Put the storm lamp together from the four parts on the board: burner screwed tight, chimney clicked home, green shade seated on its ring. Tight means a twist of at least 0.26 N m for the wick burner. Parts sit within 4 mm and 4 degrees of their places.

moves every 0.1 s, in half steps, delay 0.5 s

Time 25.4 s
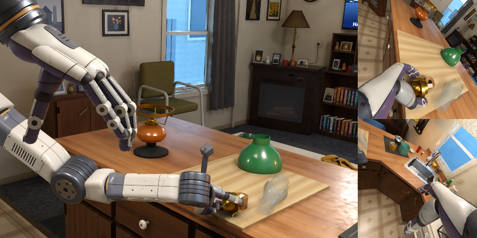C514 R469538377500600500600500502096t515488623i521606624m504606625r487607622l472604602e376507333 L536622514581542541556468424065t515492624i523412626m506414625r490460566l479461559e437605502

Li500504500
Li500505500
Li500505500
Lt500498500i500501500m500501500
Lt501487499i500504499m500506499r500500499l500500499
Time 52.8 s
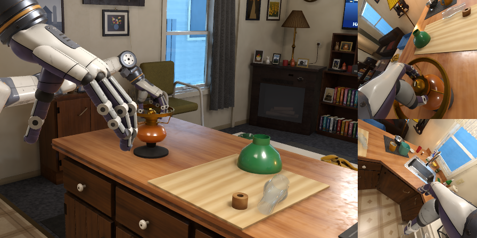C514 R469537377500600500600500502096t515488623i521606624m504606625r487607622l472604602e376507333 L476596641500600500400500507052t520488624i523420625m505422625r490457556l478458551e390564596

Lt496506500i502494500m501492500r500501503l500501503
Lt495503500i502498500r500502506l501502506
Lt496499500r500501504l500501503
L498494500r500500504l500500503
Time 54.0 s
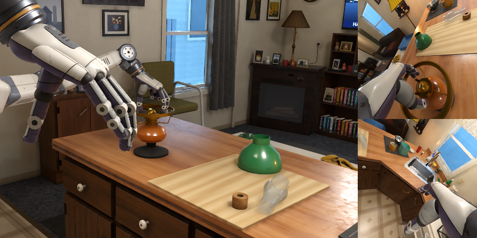C514 R469537377500600500600500502096t515488623i521606624m504606625r487607622l472604602e376507333 L476587641501600500400501507070t515496625i524411626m506410626r490459564l478461558e392563596

L498500500
L494500499 B502501499
L488500500 B503502498
L486502502500498500500 B503503497
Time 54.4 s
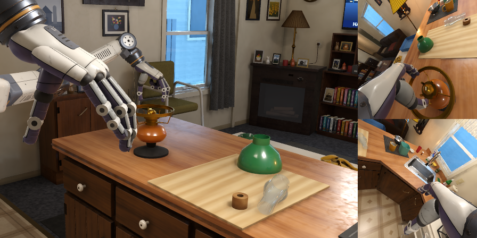C514 R469538377500600500600500502096t515488623i521606624m504606625r487607622l472604602e376507333 L476579641500600500400500507070t515496625i524411626m506410626r490460566l479461559e396559595

L477502503 B504504495
L472500500500498500500 B506505494
L466500499500496500500 B507506493
L464500497 B508507492
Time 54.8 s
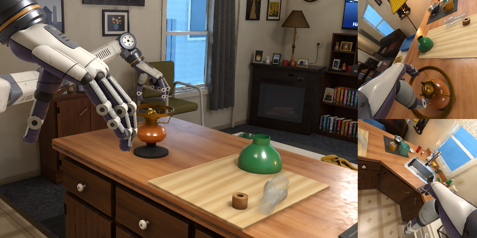C514 R469537377500600500600500502096t515488623i521606624m504606625r487607622l472604602e376507333 L476579640501600500400501507070t515496625i524411626m506410626r490460566l479461559e395560595

L460500498500496500500 B508508491
L456500500498496500500 B509509490
L449500501498496500500 B510510489
L450500497500496500500 B510510489
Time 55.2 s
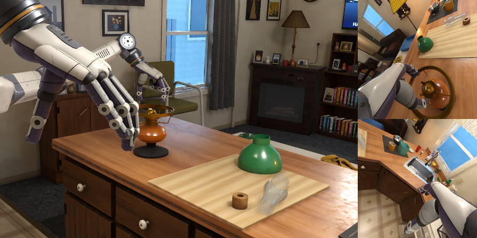C514 R470537377500600500600500501096t515488623i521606624m504606625r487607622l472604602e376507334 L476579641501600500400501507070t515496625i524411626m506410626r490460566l479461559e393560598

L448500497500494500500 B511510488
L444500494 B511511488
L442500496498494500500 B511512487
L440500498498494500500 B511513487
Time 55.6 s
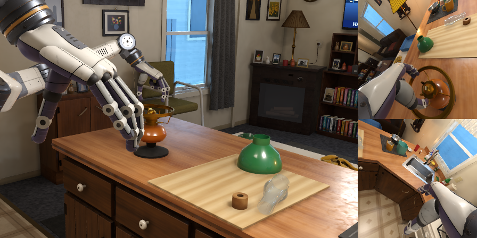C514 R471538377500600500600500498096t515488623i521606624m504606625r487607622l472604602e376507337 L476579641500600500400500507070t515496625i524411626m506410626r490460566l479461559e388557603

L442500498500494500500 B511513487
L444500498500496500500 B512512487
L444500494500496500500 B511512487
L447500492500494500500 B510512488
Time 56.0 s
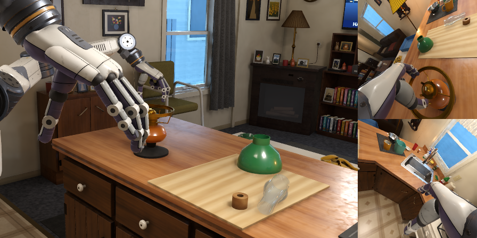C514 R473538378500600500600500494096t515488623i521606624m504606625r487607622l472604602e376507341 L476579640500600500400500507070t515496625i524411626m506410626r490460566l479461559e382546607

L444500496 B510512488
L448500497498496500500 B510512488
L452500497498496500500 B510511488
L456500496500494500500 B508510490
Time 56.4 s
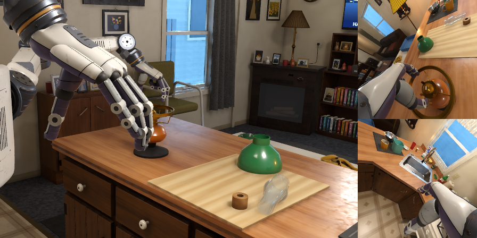C514 R474537379500600500600500490096t515488623i521606624m504606625r487607622l472604602e377507345 L476579641500600500400500507070t515496625i524411626m506410626r490460566l479461559e379538610

L460500494 B507510491
L460498494500496500500 B507509491
L466498495 B506508492
L470500496 B505507493
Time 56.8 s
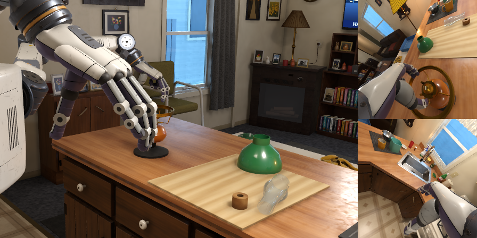C514 R476537380500600500599500487096t515488623i521606624m504606625r487607622l472604602e377507350 L476579641501600500400501507070t515496625i524411626m506410626r490460566l479461559e378534611

L476500499500498500500 B505506494
L480500499 B504504495
L488500500 B502503497
L492500499500498500500 B501502498
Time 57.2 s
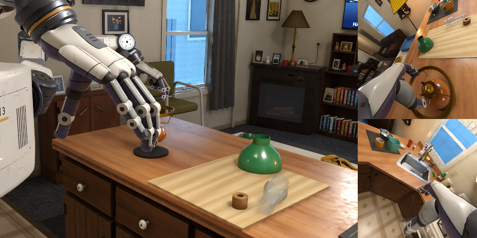C514 R477537380500600500599500484096t515488623i521606624m504606625r487607622l472604602e377507354 L476579641501600500400501507070t515496625i524411626m506410626r490460566l479461559e377532612

hold
L500500500
hold
hold
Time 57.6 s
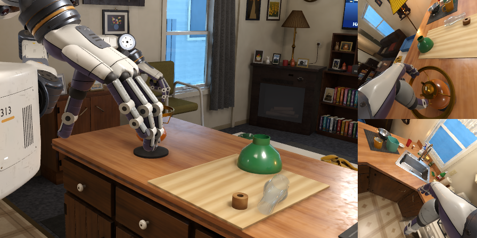C514 R478538381500600500598500482096t515488623i521606624m504606625r487607622l472604602e377507356 L476580641501600500400501507070t515496625i524411626m506410626r490460566l479461559e377532612

hold
hold
L525502477502502498500t500497500i500501500m500502500
L555504455506506499500t500488500i500505500m500506499r500500498l500500499
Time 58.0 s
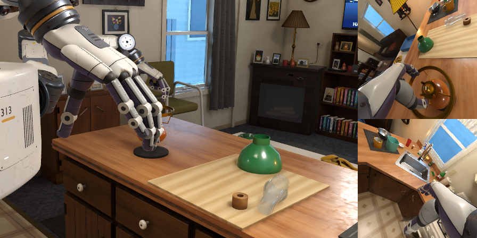C514 R477537381500600500598500482096t515488623i521606624m504606625r487607622l472604602e377507356 L476579641501600500400501507070t515496625i524411626m506410626r490460566l479461559e377532612

L578506434508508497500t500494500i500502500m500503499r500500499l500501500
L587506429510508497500t499502500m500499500r500500501l500500501
L589508424510508497500r500500501l500500501
L589508426509508495500i500499500
L587508425509510495500t500502500
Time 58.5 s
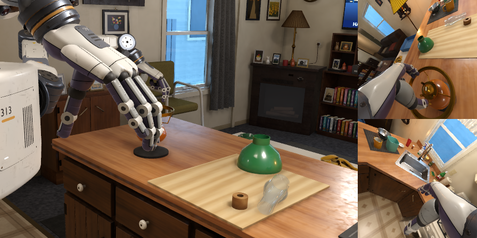C514 R477537381500600500598500482096t515488623i521606624m504606625r487607622l472604602e377507356 L478579640501600501400501507069t515495625i524411626m506411626r490460566l479461559e378531612

L587506425509510495500
L590508422511510495500
L588510421511508495500
L584514417510508497500
